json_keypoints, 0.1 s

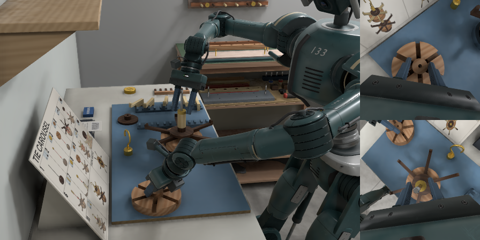R 448 -163 168, 30 36 -88, 77 -64 1, 42. L 585 91 53, 29 -52 -81, -88 -48 0, 45. Base. Camera 759 1068 756, -22 -87 -44, -97 24 1
{"right": {"points": [411.4, -206.1, 273.9, 424.1, -143.8, 167.6, 471.7, -183.2, 168.2]}, "left": {"points": [550.4, 152.8, 149.3, 556.3, 75.1, 52.5, 613.0, 105.9, 52.7]}, "base": [0.0, 0.0, 0.000]}

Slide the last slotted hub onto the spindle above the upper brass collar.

{"right": {"points": [411.6, -206.2, 273.9, 424.1, -143.7, 167.6, 471.7, -183.1, 168.1]}, "left": {"points": [550.3, 152.7, 149.4, 573.9, 84.6, 52.6, 595.4, 96.4, 52.7]}, "base": [0.1, 0.0, 0.000]}
